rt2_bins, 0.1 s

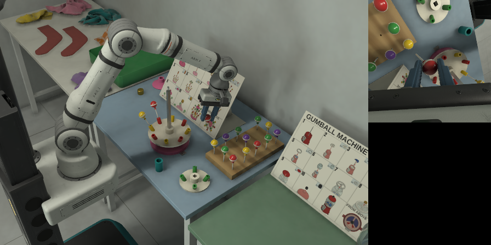R 518 -195 220, -20 14 -97, -89 38 24, 28. Base. Camera -301 -1086 1191, 48 60 -64, 78 -62 0

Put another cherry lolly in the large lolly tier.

0 113 142 129 127 122 135 204 128 128 128
